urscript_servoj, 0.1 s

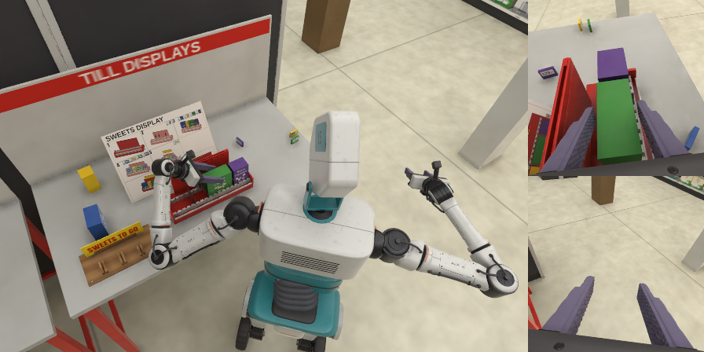R joints 103 101 -94 136 -119 52 42, 478 -380 1028, 82 5 -57, 6 -100 0, 64. L joints 140 136 -107 123 -70 92 -44, 300 408 979, 54 -54 -64, -70 -71 0, 62. Torso joints 320. Base. Camera -530 82 2108, 61 10 -79, 22 -97 5
servoj([1.7956, 1.7543, -1.6379, 2.3707, -2.0718, 0.9162, 0.7253]) # right
rq_move(128) # right
servoj([2.4366, 2.3677, -1.8692, 2.1541, -1.2147, 1.5975, -0.7678]) # left
rq_move(132) # left
set_torso([0.320])
set_base([0.000, 0.000, 0.0000])

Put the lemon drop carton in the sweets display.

servoj([2.4335, 2.3620, -1.8539, 2.1513, -1.2044, 1.6055, -0.7628]) # left
set_base([0.000, 0.000, 0.0001])
